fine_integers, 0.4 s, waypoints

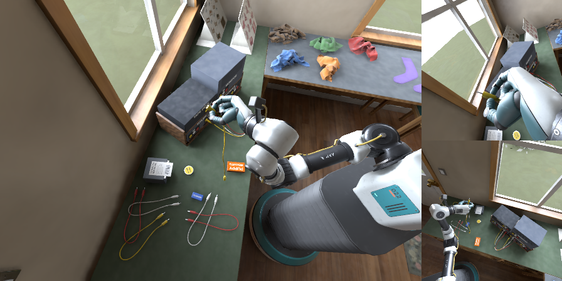R 529 -427 586, 75 -48 -45, -57 -82 -8, 1, tips 18 34 106, 19 57 108, 7 45 63, -10 43 56, -22 42 51. Base. Camera 675 -103 1054, -21 -43 -88, -93 37 3
52936,-42729,58580,23503,-8036,14852,129,1835,3435,10581,1886,5666,10752,666,4462,6312,-1018,4272,5606,-2187,4178,5089,0,0,0

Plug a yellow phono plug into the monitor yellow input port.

52481,-43576,58495,23530,-7985,14919,0,1874,3837,10410,1957,5285,10565,667,4447,6312,-1052,4264,5591,-2119,4094,5163,-3633,-5776,-1037
